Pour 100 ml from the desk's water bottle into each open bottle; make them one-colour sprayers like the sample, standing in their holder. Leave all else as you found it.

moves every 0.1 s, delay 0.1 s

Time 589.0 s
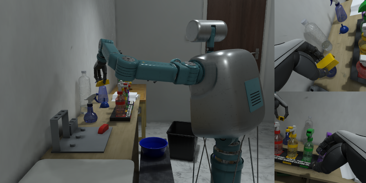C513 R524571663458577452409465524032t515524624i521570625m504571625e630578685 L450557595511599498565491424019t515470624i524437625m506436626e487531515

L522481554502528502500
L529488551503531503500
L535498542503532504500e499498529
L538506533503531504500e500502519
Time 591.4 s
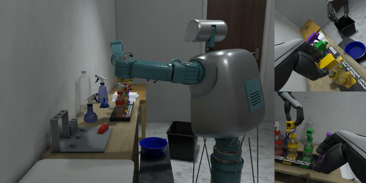C513 R524571663458577452409465524032t515524624i521570625m504571625e630578685 L477561624499600502490502401019t515470624i524437625m506436626e484534533

L500511501
L500509500
hold
hold
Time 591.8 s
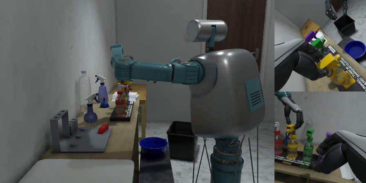C513 R524571663458577452409465524032t515524624i521570625m504571625e630578685 L477564624499600502490502401019t515470624i524437625m506436626e484536532

hold
hold
L500504500
L500507500t502471489i498515495m499516493
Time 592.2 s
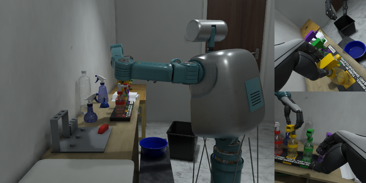C513 R524571663458577452409465524032t515524624i521570625m504571625e630578685 L477564625499600502490502401019t515470624i524437625m506436626e484536532

L500509500
L499512500t503470488m499516492
L499514500
L499515500
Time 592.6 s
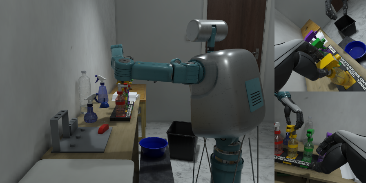C513 R524571663458577452409465524032t515524624i521570625m504571625e630578684 L477565625499600503490503401018t514471624i524437625m506437625e484536532

L499515500
L499514499
L499509499
L499504500
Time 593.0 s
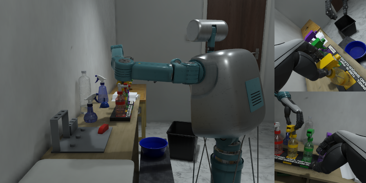C513 R524571663458577452409465524032t515524624i521570625m504571625e630578684 L477565625499600503490503401018t514471624i524437625m506437625e484536532

L499500500
L500496500e500495501
L500496500e501493498
L500496500e501495498
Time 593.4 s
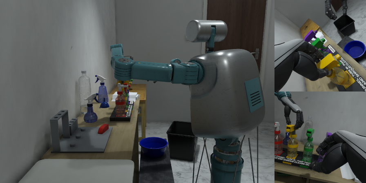C513 R524571663458577452409465524032t515524624i521570625m504571625e630578685 L477564625500600501490501401019t514471624i524437625m506437625e484535532

Le500500501
hold
hold
hold
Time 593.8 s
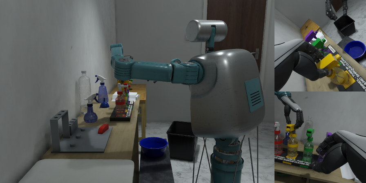C513 R524571663458577452409465524032t515524624i521570625m504571625e630578685 L477564625500600502490501401019t514471624i524437625m506437625e484535532

hold
hold
hold
hold
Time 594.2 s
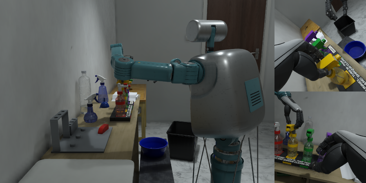C513 R524571663458577452409465524032t515524624i521570625m504571625e630578685 L477564625500600502490502401019t514471624i524437625m506437625e484535532

L500501500
L500503500
L500504500
L500504500t503476492i498512497m500512496
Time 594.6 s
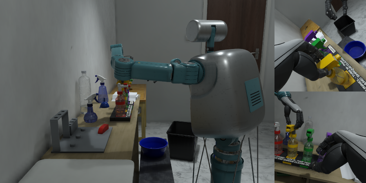C513 R524571663458577452409465524032t515524624i521570625m504571625e630578685 L477565625499600502490502401019t514471624i524437625m506437625e484535532

Lt501492498i499504499m500504499
Lt500501500i500499500m499500500
Lt500501500m499499500
Lt500502500i500498500m500498500
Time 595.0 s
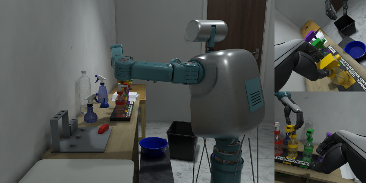C513 R524571663458577452409465524032t515524624i521570625m504571625e630578685 L477565625499600502490502401022t514473624i525436626m506435626e484536532

Lt500502500i500498500m500498500
Lt500505500i500494500m500495500
Lt500506500i500493500m500493500
Lt501504500m500495500
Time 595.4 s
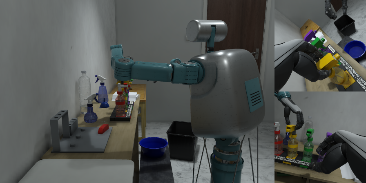C513 R524571663458577452409465524032t515524624i521570625m504571625e630578685 L477565625499600502490502401032t514477624i525430626m506430626e484536532

Li499498500
hold
hold
hold
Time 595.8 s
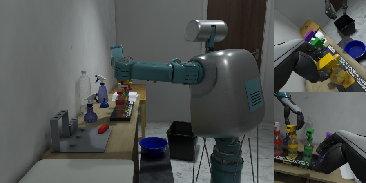C513 R524571663458577452409465524032t515524624i521570625m504571625e630578685 L477565625499600502490502401036t515479624i524428626m506428626e484536532

hold
hold
hold
hold
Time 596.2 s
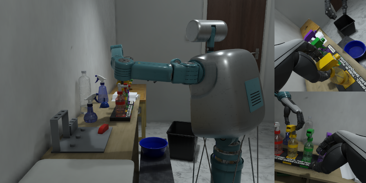C513 R524571663458577452409465524032t515524624i521570625m504571625e630578685 L477565625499600502490502401036t515479624i524428626m506428626e484536532

hold
hold
hold
hold
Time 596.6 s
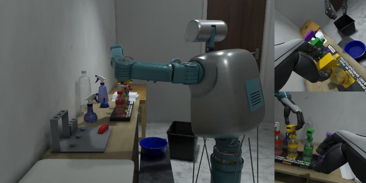C513 R524571663458577452409465524032t515524624i521570625m504571625e630578685 L477565625499600502490502401036t515479624i524428626m506428626e484536532

hold
hold
hold
hold
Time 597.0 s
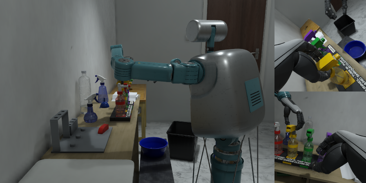C513 R524571663458577452409465524032t515524624i521570625m504571625e630578685 L477565625499600502490502401036t515479624i524428626m506428626e484536532

hold
hold
hold
hold
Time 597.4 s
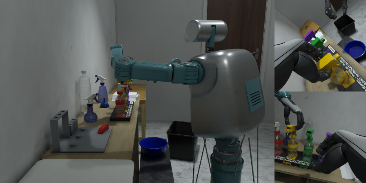C513 R524571663458577452409465524032t515524624i521570625m504571625e630578685 L477565625499600502490502401036t515479624i524428626m506428626e484536532

hold
hold
hold
hold
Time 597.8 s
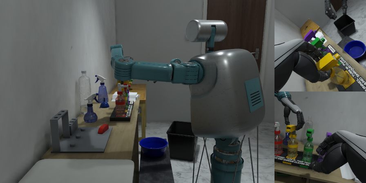C513 R524571663458577452409465524032t515524624i521570625m504571625e630578685 L477565625499600502490502401036t515479624i524428626m506428626e484536532

hold
hold
hold
hold
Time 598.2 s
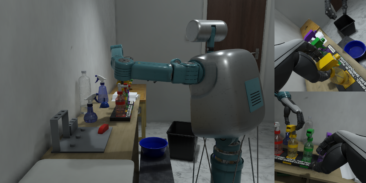C513 R524571663458577452409465524032t515524624i521570625m504571625e630578685 L477565625499600502490502401036t515479624i524428626m506428626e484536532

hold
hold
hold
hold
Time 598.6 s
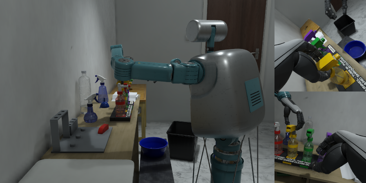C513 R524571663458577452409465524032t515524624i521570625m504571625e630578685 L477565625499600502490502401036t515479624i524428626m506428626e484536532

hold
hold
hold
hold
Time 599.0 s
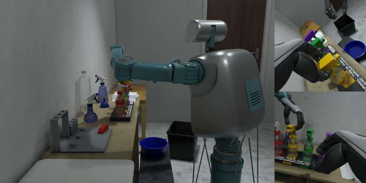C513 R524571663458577452409465524032t515524624i521570625m504571625e630578685 L477565625499600502490502401036t515479624i524428626m506428626e484536532

hold
L500491499
L498481498500499501500
L490472490498494501500
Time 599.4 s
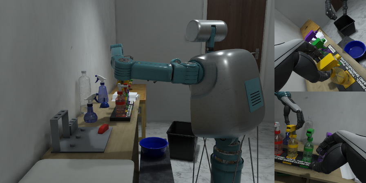C513 R524571663458577452409465524032t515524624i521570625m504571625e630578685 L477562624499600502490502400036t515479624i524428626m506428626e484534532

L480471480496488501500
L470483467494481502500e502488481
L465499458493476502500e503494470
L466513453494474502500e503501466
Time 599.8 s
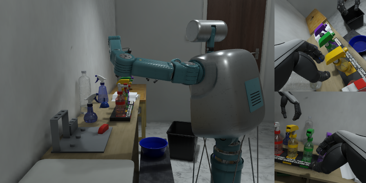C513 R524571663458577452409465524032t515524624i521570625m504571625e630578685 L466555611498600494515494401036t515479624i524428626m506428626e485530525

L468520452495475502500e504507465
L472526452496475501500e506510463
L475529451496476500500
L479531451497476500500
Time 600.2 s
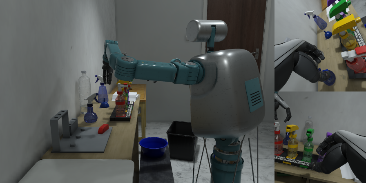C513 R524571663458577452409465524032t515524624i521570625m504571625e630578685 L454565590500599487549489414036t515479624i524428626m506428626e488534510

L482534451498476500500
L487536451499476500500
L491538451500477500500
L495540452501477499500
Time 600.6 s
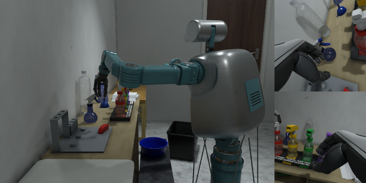C513 R524571663458577452409465524032t515524624i521570625m504571625e630578685 L449580569505599487576488436036t515479624i524428626m506428626e495540494

L499541454502477499500
L503541459503478498500
L506537465503481498500
L506528475503486499500
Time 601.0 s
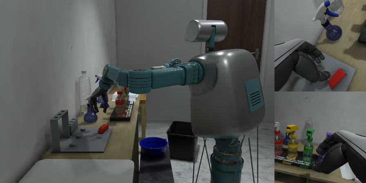C513 R524571663458577452409465524032t515524624i521570625m504571625e630578685 L451597552511599493592488462036t515479624i524428626m506428626e504542482

L504518485502491499500
L502509493
L501503498500499500500
hold
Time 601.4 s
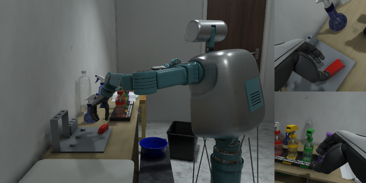C513 R524571663458577452409465524032t515524624i521570625m504571625e630578685 L452601548512599496594488469036t515479624i524428626m506428626e507543479

hold
hold
hold
hold
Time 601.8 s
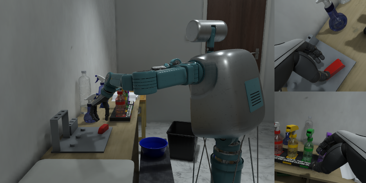C513 R524571663458577452409465524032t515524624i521570625m504571625e630578685 L452601548511599496594488469036t515479624i524428626m506428626e507543479

hold
hold
hold
hold
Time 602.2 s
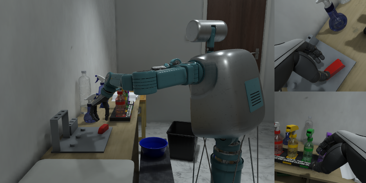C513 R524571663458577452409465524032t515524624i521570625m504571625e630578685 L452601548511599496594488469036t515479624i524428626m506428626e507543479

L501507500500499500500
L501514500
L502518500501499499500
L502518500501499500500
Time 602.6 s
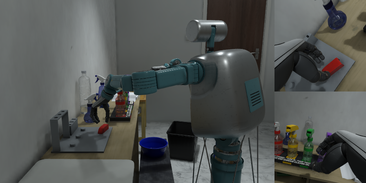C513 R524571663458577452409465524032t515524624i521570625m504571625e630578685 L453606548512599496595488470036t515479624i524428626m506428626e506543480

L502517500500499500500
L502514500
L501511500
L501509500
